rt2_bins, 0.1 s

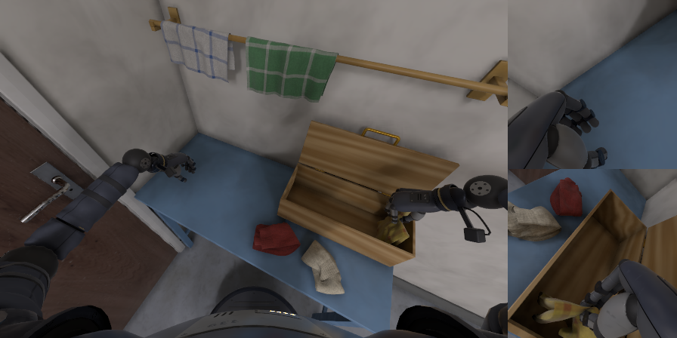R 369 -439 153, -2 -16 -99, 44 88 -15, 0, tips 15 33 124, 22 46 124, 5 46 125, -13 47 122, -28 49 109. L 576 261 103, 0 -10 -99, -89 45 -5, 30, tips 15 -24 124, 21 -69 125, 4 -69 125, -13 -70 122, -28 -71 109. Base. Head 0 52. Camera 125 0 719, 61 0 -79, 0 -100 0

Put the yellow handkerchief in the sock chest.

0 128 127 126 128 128 128 255 128 128 128 128 128 128 128 128 128 128 128 128 128 128 128 128 128 128 128 128 128 176 128 128 128 128 128 128 128 128 128 128 128 128 128 128 128 128 128 128 128 128
